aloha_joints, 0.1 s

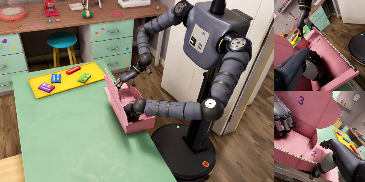R joints 32 43 -70 119 0 -69 85, 469 -111 885, 17 17 -97, 98 -8 16, 96, tips 14 -13 123, 21 106 124, 4 107 125, -12 107 122, -28 104 102. L joints 64 36 -90 82 105 -51 -64, 502 91 868, 1 0 -100, 10 100 1, 35, tips 15 -22 124, 21 -72 125, 4 -71 125, -13 -73 121, -27 -74 109. Torso joints 783. Base. Camera 943 917 1853, -36 -67 -64, -91 42 7
[1.116, 0.625, -1.562, 1.427, 1.826, -0.887, -1.110, 0.36, 0.015, -0.022, 0.124, 0.021, -0.072, 0.125, 0.004, -0.071, 0.125, -0.013, -0.073, 0.121, -0.027, -0.074, 0.109, 0.553, 0.748, -1.216, 2.085, 0.002, -1.212, 1.476, 1.00, 0.014, -0.013, 0.123, 0.021, 0.106, 0.124, 0.004, 0.107, 0.125, -0.012, 0.107, 0.122, -0.028, 0.104, 0.102, 0.783, 0.000, 0.000, 0.000]

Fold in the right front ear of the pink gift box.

[1.109, 0.612, -1.577, 1.410, 1.808, -0.880, -1.104, 0.40, 0.015, -0.023, 0.124, 0.021, -0.081, 0.127, 0.004, -0.071, 0.125, -0.013, -0.073, 0.121, -0.027, -0.074, 0.109, 0.572, 0.747, -1.207, 2.040, 0.034, -1.130, 1.452, 1.00, 0.016, -0.012, 0.123, 0.021, 0.106, 0.124, 0.004, 0.107, 0.126, -0.012, 0.107, 0.122, -0.028, 0.104, 0.102, 0.782, 0.000, 0.000, 0.000]
